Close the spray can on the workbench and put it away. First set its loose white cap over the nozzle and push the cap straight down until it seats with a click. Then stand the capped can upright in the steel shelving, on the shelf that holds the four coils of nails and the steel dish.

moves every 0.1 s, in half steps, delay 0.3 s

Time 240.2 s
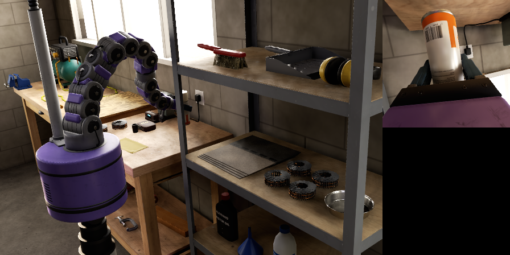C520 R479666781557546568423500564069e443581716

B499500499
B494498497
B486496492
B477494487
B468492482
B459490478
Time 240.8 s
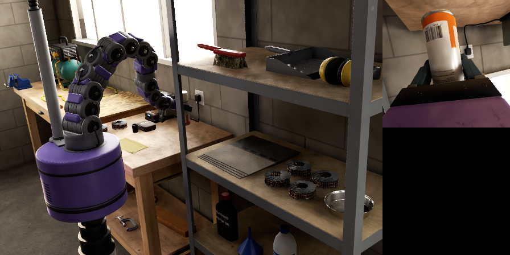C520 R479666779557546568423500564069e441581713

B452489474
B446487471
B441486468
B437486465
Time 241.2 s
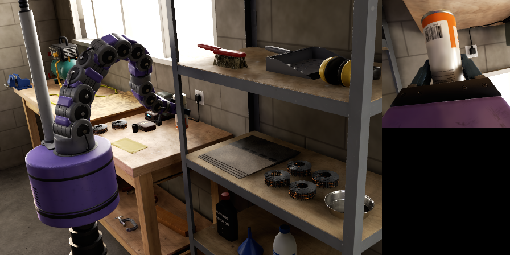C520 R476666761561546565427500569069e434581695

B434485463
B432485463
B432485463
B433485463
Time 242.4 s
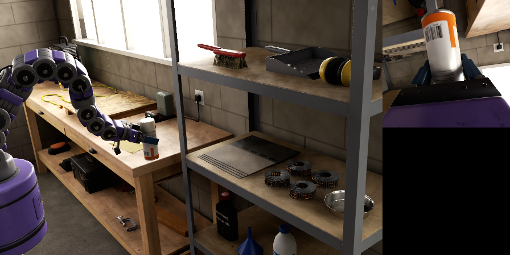C520 R443666671578545544451500587069e384581622

B491498495
B501500496
B511500491
B521498482
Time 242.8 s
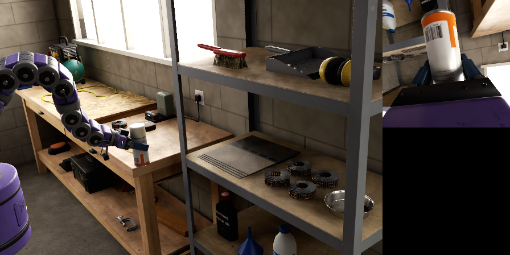C520 R436666660579545541454500589069e377581615

B531496472
B540495464
B549495456
B556494450
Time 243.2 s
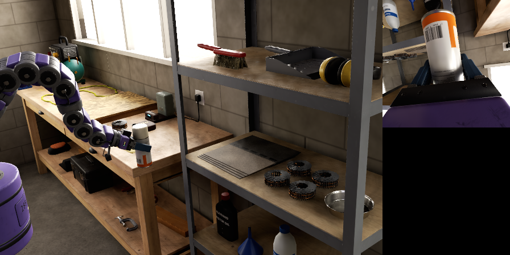C520 R442666657581546538457500590069e382581613

B561493445
B565492441
B567492439
B568491438
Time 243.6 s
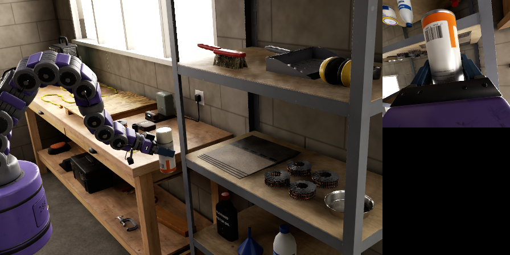C520 R471666638585546528469500595069e405581601

B567491439
B565492442
B560493446
B554494451
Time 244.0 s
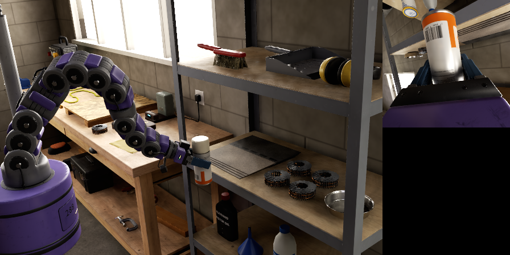C520 R510666600588546510489500599069e441581574

B547495457
B539496464
B530497473
B519498483
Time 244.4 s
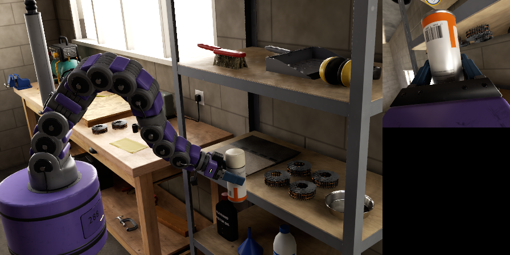C520 R532666569589546497503500600069e458581558

B509499492
hold
hold
hold
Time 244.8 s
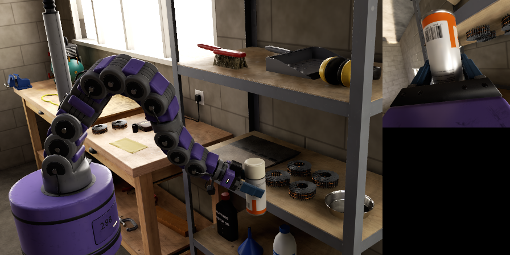C520 R544666549588546490512500599069e468581545

hold
hold
R524496503500498500500
R555496507
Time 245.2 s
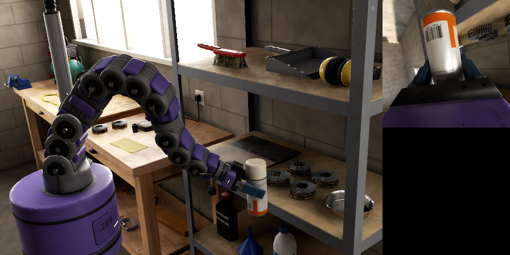C520 R544666549588546489512500599069e469581544

R576498511500496500500
R586496514501494498500
R589496516501494498500
R592496514500496500500
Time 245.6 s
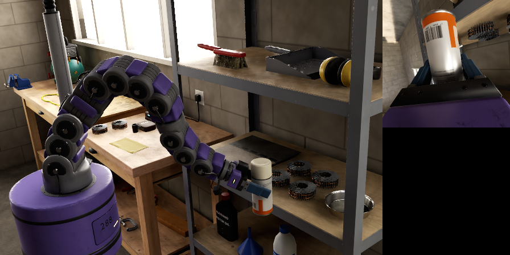C520 R552667550588546490511500599069e474583547

R590494514500496500500
R584498514499496497500
R562508511499496497500
R534524506
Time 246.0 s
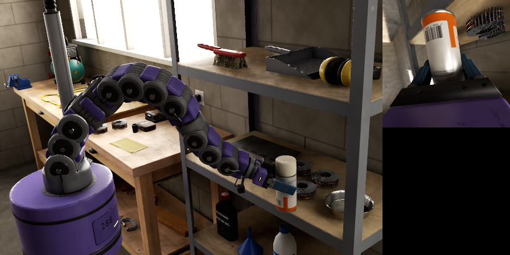C520 R573667553589546494507500600069e485588553

R512522502
R500512500
R494504498
hold
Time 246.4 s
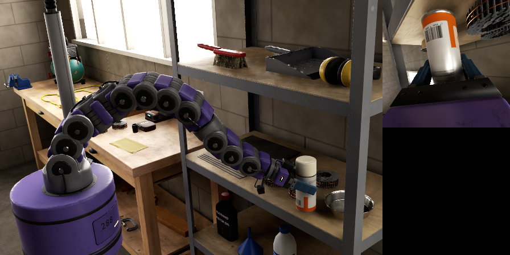C520 R585671555589545496504501600069e491594556

hold
R496502499500500500525
hold
hold
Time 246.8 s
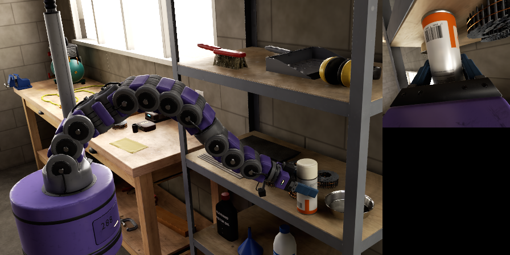C520 R586673555589545496504501600069e491596557

hold
hold
hold
R494496498
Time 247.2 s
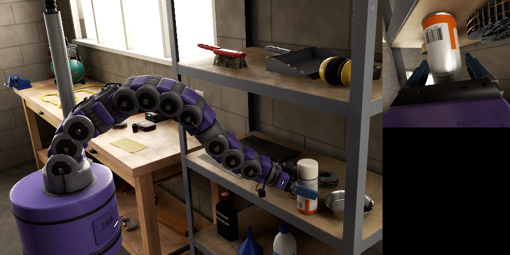C520 R585673555589545496504501600092e491597557

R469492499501500504500
R441486500502500507500
R417478503502500513500
R406474504500500519500
R402472505502500526500
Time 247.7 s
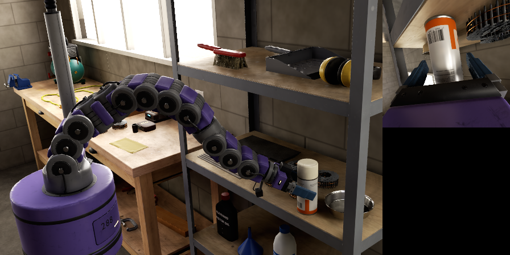C520 R581673555588547496505501600094e490595556

R408468505502498532500
R430470503501498530500
R447482502501500523500
R470490501502500513500
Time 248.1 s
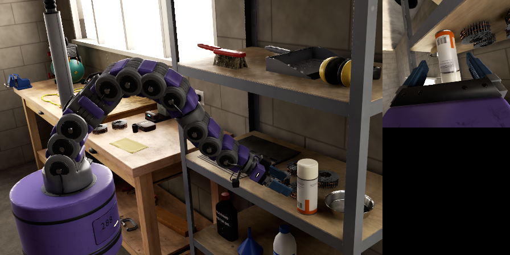C520 R562667556581559496505500600094e480581553

R487494500
hold
hold
hold
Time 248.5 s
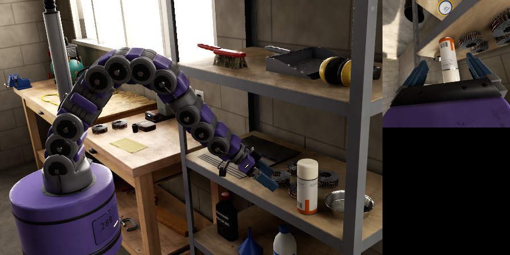C520 R553664556573569497504500600094e474569556

hold
hold
hold
hold
